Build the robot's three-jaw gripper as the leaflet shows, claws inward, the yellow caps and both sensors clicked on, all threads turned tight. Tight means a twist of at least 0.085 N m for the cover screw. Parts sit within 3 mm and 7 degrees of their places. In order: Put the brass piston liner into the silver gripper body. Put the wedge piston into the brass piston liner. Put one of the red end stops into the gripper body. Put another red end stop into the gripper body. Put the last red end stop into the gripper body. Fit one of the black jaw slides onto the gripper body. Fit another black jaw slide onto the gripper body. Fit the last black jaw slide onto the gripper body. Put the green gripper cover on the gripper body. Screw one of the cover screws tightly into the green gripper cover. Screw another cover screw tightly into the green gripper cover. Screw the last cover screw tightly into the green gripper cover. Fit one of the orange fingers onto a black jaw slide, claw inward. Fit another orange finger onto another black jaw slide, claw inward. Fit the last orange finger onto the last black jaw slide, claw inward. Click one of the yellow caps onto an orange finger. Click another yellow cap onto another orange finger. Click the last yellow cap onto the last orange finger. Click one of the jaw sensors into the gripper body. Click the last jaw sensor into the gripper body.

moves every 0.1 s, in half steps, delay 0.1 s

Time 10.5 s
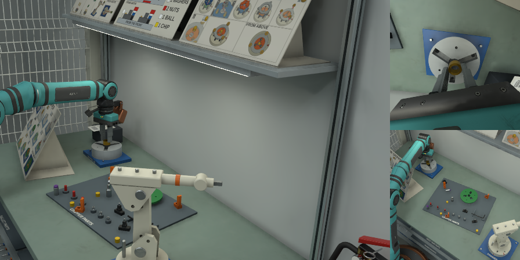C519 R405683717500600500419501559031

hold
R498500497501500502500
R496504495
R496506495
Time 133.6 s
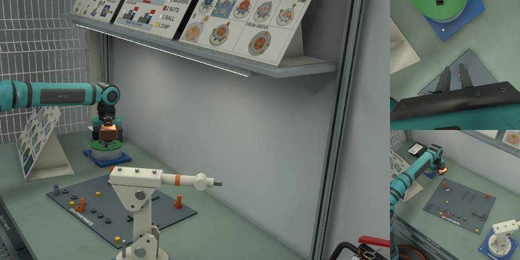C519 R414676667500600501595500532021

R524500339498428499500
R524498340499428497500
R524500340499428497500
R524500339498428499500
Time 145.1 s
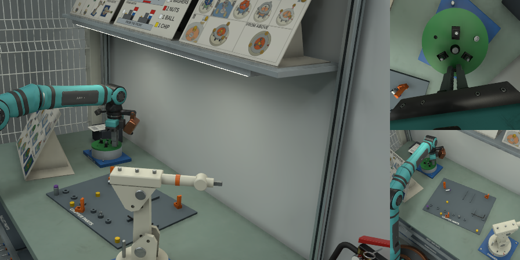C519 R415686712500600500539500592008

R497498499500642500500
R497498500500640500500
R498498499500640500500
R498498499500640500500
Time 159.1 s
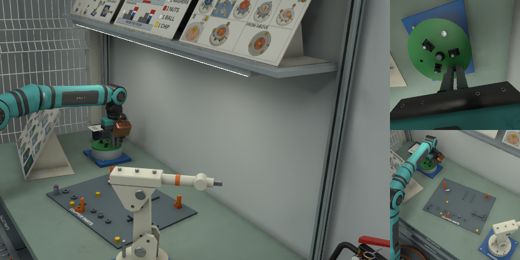C519 R415686712500600500594500535008

R498496499500640500500
R498496500500620500500
R498496498500578500500
hold
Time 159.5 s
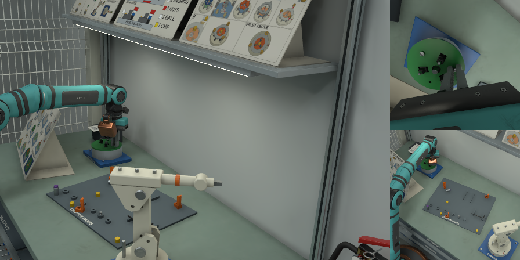C519 R415686712500600500592500461008

hold
R499496498
hold
R499496498500496500510
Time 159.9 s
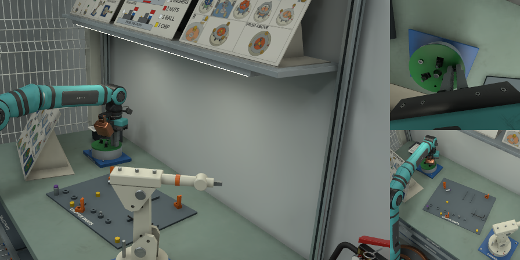C519 R415686712500600500588500453008

R499496498500460500506
R499496498500416500500
R498498501500380500500
R498498501500364500500
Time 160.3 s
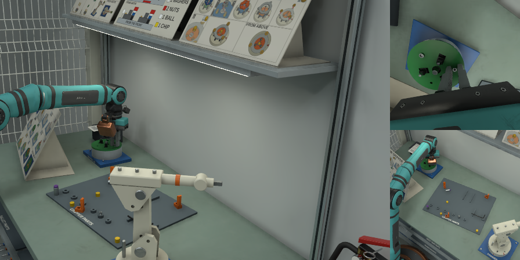C519 R415686712500600500599500488014

R498498500500360500500
R498498498500358500500
R499496498500358500500
R498496499500360500500
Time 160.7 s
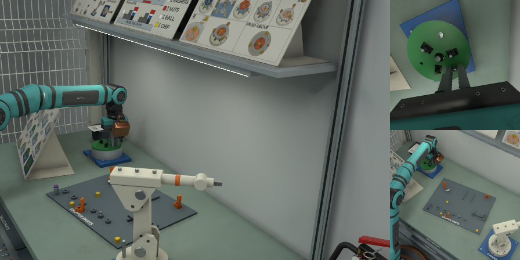C519 R415686712500600500577500564014

R498496499500360500500
R499498498500360500500
R499498498502358499500
R498498499502358499500
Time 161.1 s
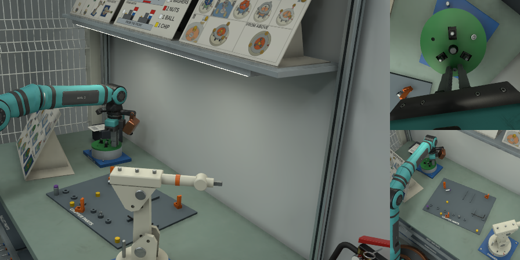C519 R415686712500600499507501600014

R498498498502358500500
R498496500500360500500
R498496499500360500500
R498496499500360500500
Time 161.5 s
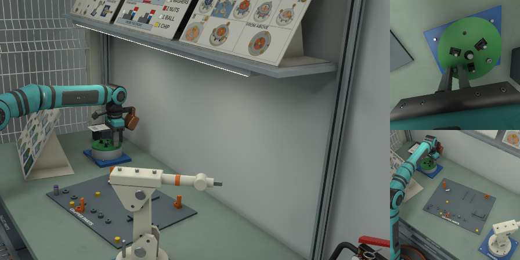C519 R415686712500600500433500574014

R499498499500358500500
R499498498500358500500
R499498498501358502500
R498498498500360502500
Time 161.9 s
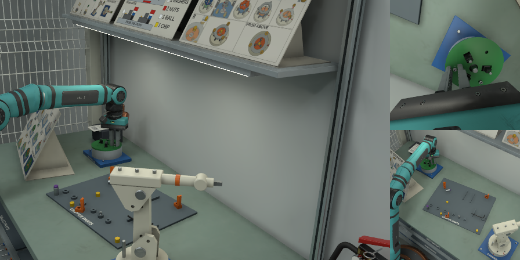C519 R415686712500600500400500501014

R498498498500360500500
R498498500500360500500
R498496499500358500500
R498496499500358500500
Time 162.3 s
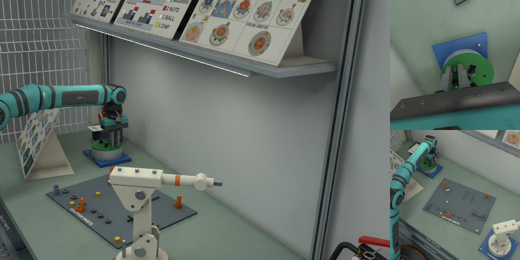C519 R415686712500600500430500429014

R499496499500358500500
R499498498500360500500
R499498498500360500500
R500498498500360500500
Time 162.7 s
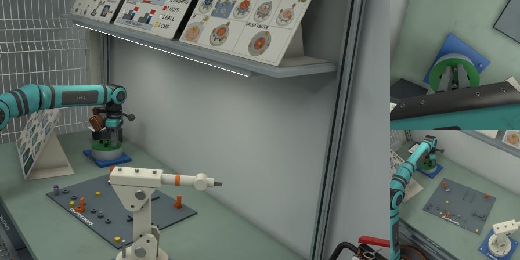C519 R415686712500600500504500400014

R498498500500376500500
R498496500500418500500
R498498499500458500500
hold
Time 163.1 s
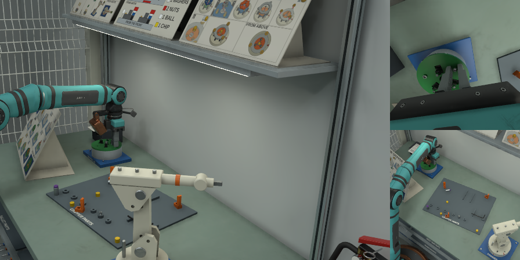C519 R415686712500600500556500417014

hold
hold
R498496499500546500486
R498496499500592500500
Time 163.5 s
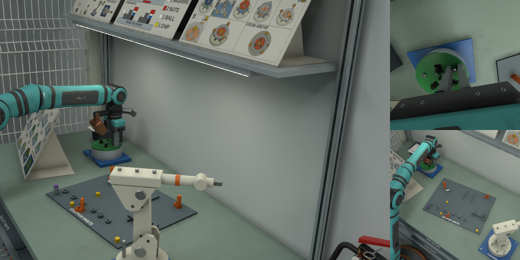C519 R415686712500600500554500416009

R498496499500628500500
R498496499500638500500
R498496500500640500500
R498496498500640500500
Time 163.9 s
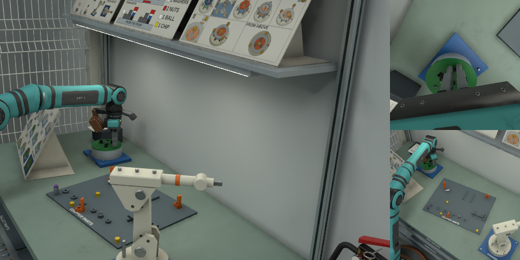C519 R415686712500600500481500402009

R498496498500640500500
R499496498500642500500
R499496498500642500500
R499496499500642500500
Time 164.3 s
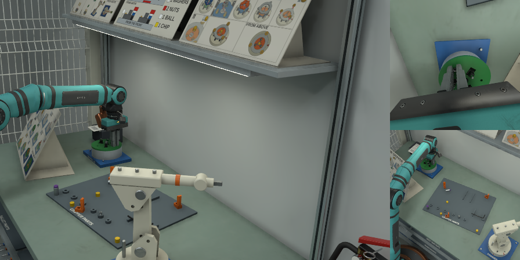C519 R415686712500600500416500446009

R498496499501640498500
R498496499501640498500
R498496500500642498500
R498496500500642500500
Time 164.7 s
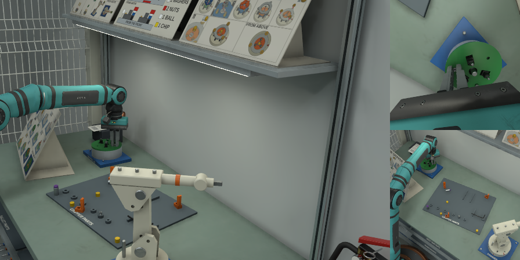C519 R415686712500600500403500524009

R500496498500642500500
R499496498500640500500
R499496498500640500500
R498496499498640499500
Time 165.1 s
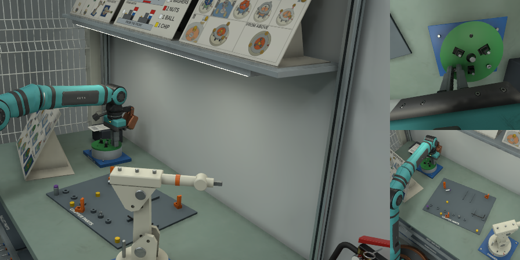C519 R415686712500600500450500587009

R498496499498642499500
R498496499498642499500
R498496500500642500500
R498496498500640500500
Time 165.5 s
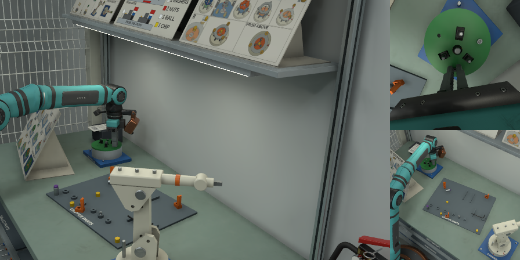C519 R415686712500600500529500596009

R499496498500640500500
R499496498500642500500
R499496498500642500500
R498496499500642500500
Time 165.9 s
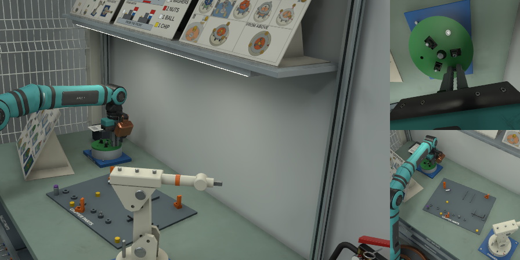C519 R415686712500600500590500544009

R498496499500640500500
R498496499500640500500
R498496500500620500500
R498496500500580500500
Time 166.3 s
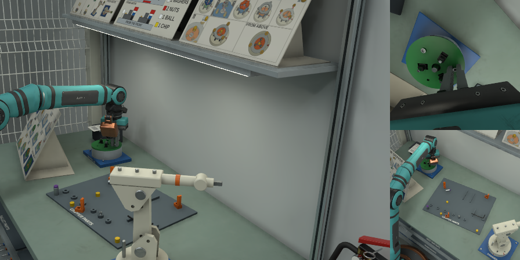C519 R415686712500600500595500468009

hold
hold
hold
hold
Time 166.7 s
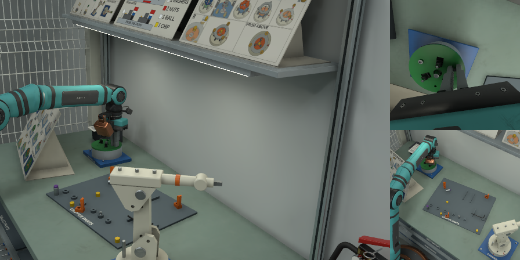C519 R415686712500600500588500452009

R499496498501452502510
R499496498501406502506
R499496498500370500500
R498498499500358500500
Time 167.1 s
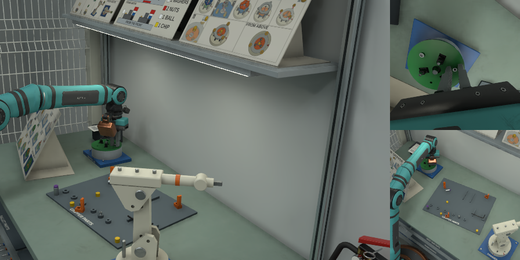C519 R415686712499600500600501491015

R498498500500356500500
R498498500500356500500
R498498499500356500500
R498496499501354498500
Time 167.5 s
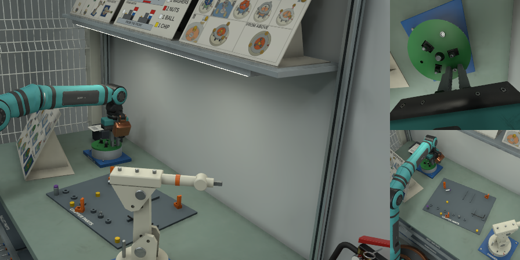C519 R415686712499600499574501567015

R499496499501354499500
R499496498502354499500
R499498498500356500500
R498498498500356500500
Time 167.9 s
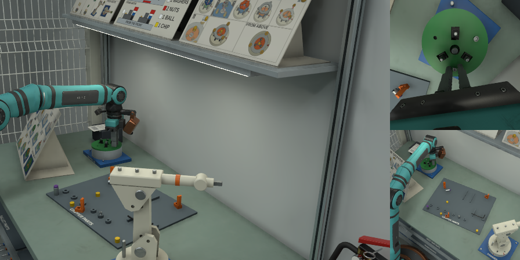C519 R415686712500600500500500600015

R498498498500356500500
R498498498502354500500
R499496497502354501500
R498496499500356500500
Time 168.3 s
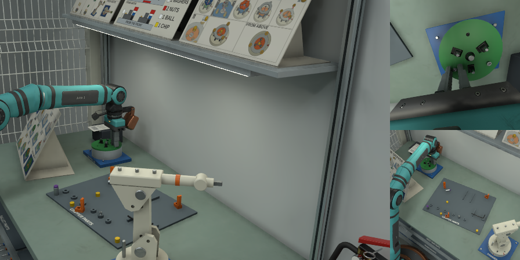C519 R415686712500600500426500567015

R499496499500356500500
R497498499500356500500
R499498498500354500500
R498498500500354500500
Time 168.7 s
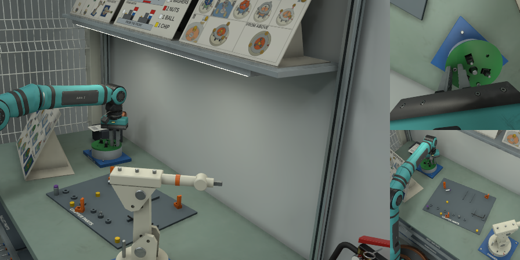C519 R415686712500600500401500490015

R498498500500356500500
R498498499500356500500
R498498499500356500500
R499496499500362500500
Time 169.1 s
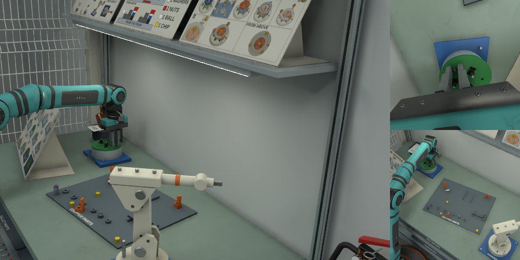C519 R415686712500600500441500420015

R499496498500402500500
R499496498500446500500
hold
hold
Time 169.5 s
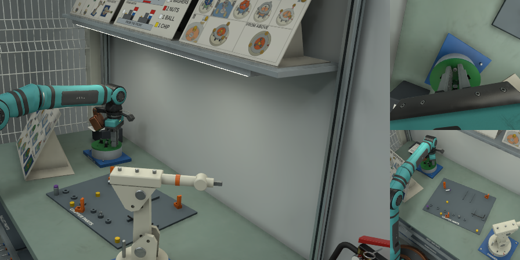C519 R415686712500600500480501402015

hold
hold
R498498498500546500485
R500498500500594500500
R500498500500630500500
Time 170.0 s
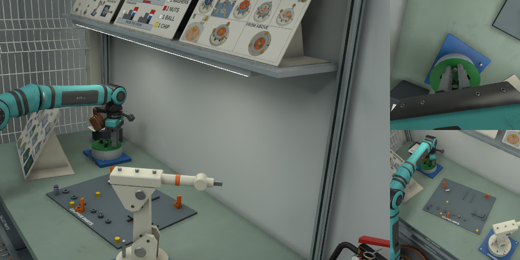C519 R415686712500600500469500405009

R499498498500642500500
R499498498500644500500
R499498499500644500500
R498498499500644500500
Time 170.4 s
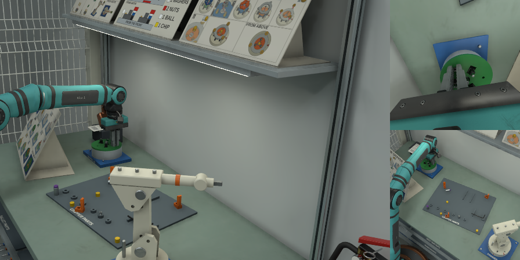C519 R415686712500600500410500456009

R498498499500644500500
R498498500500646500500
R498498500500646498500
R499498498499646498500
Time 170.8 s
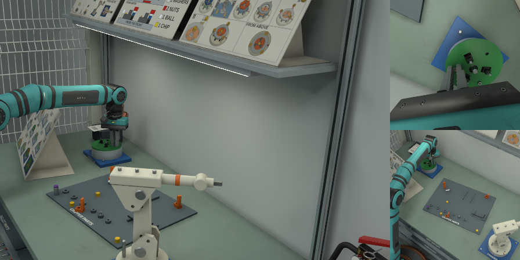C519 R415686712499600500407500537009

R499498498499644498500
R499498498500644500500
R498498499500644500500
R498498499500646500500
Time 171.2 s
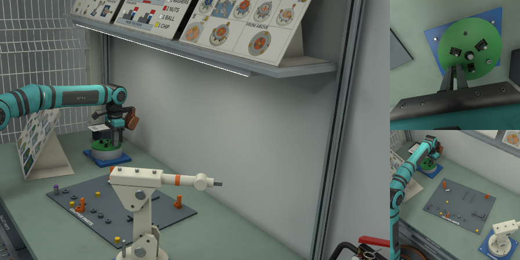C519 R415686712499600500465500594009

R498498499498646499500
R498498500498646500500
R498496498500646500500
R499496498500646500500
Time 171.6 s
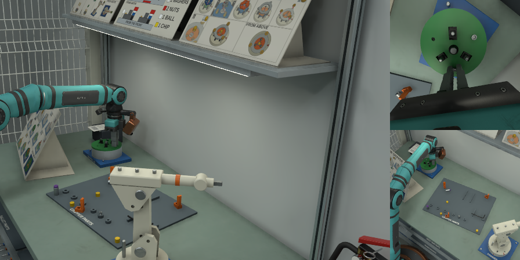C519 R415686712500600500546500589009

R499496498500644500500
R499496499499644501500
R498498499498644499500
R498498499500646500500
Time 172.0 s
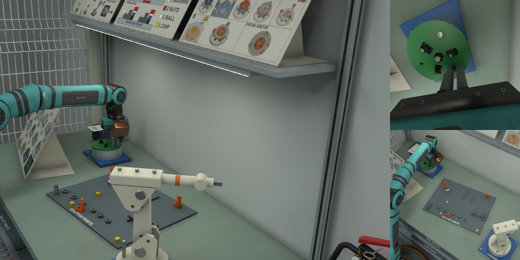C519 R415686712500600500597500526009

R498498500500638500500
R498498500500600500500
hold
R499498498500520500500
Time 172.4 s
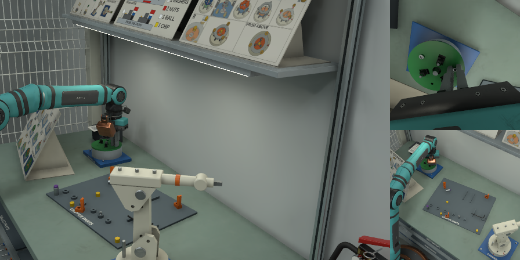C519 R415686712500600500590500457008

hold
hold
hold
R499496498500500500513
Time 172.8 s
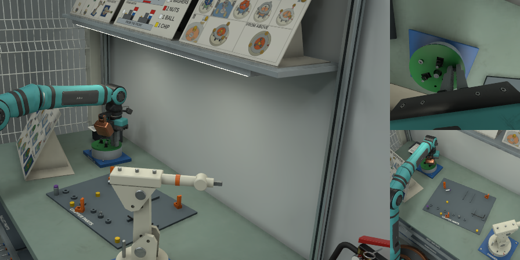C519 R415686712500600500588500453008

hold
hold
R497498499
R498488492500498500500
R499470480500496500500
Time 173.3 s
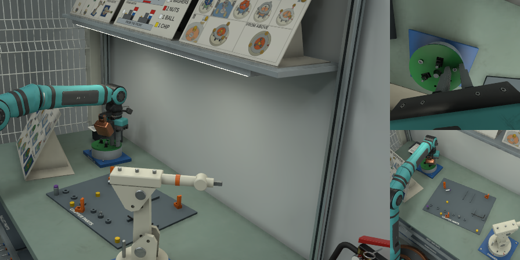C519 R415686712500600500588500453021

R500460450500488500500
R502464413500476500500
R504478379500460500500
R505490359500448500500
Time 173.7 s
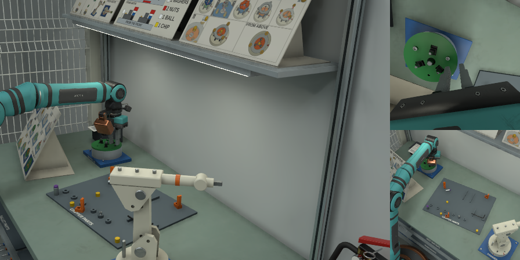C519 R416681700500600500593500464021

R507494347500438500500
R505496344500432500500
R505496344500426500500
R504498345498420498500
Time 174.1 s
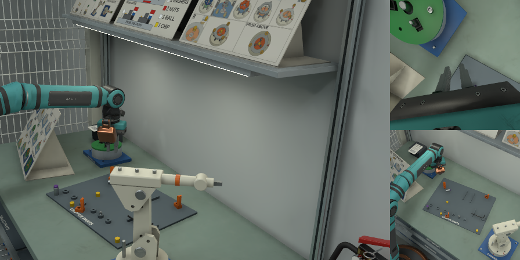C519 R417680675499600501600501500021

R505498344498416498500
R505498343498412498500
R506498343498412500500
R507498344498410499500
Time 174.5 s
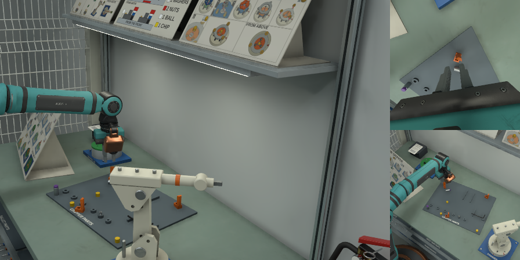C519 R418681649500600501588500548021

R505496344498412499500
R505496343498412499500
R505496343499416499500
R506498344499418498500
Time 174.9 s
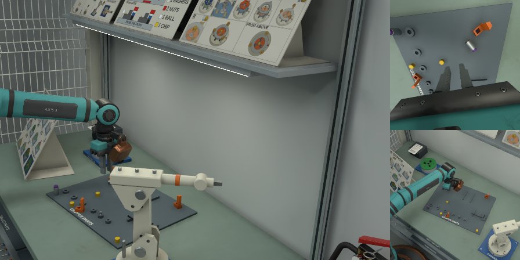C519 R420680623500600501554500584021

R507498344499424498500
R506498344499428498500
R505504347497438499500
R504516359498446500500
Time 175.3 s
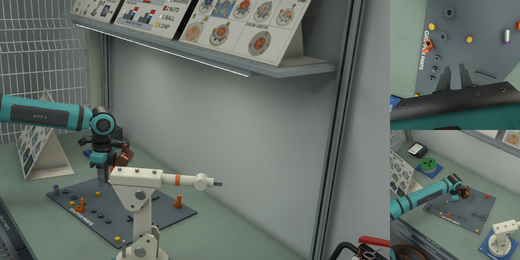C519 R421681598500600501515499599021

R501538387498458500500
R500562426498472500500
R499566462
R500546486
